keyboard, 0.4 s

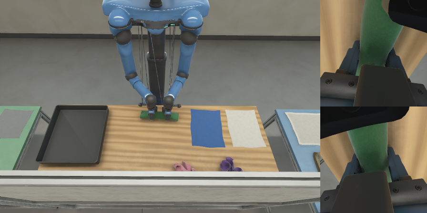R -57 1251 714, 0 100 0, -1 0 -100, 52. L 70 1252 709, 0 100 1, 2 -1 100, 51. Base. Camera 1278, 1 84 54, 100 -1 0

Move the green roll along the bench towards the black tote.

R> x2 L> x2 B 4 -12 0.0
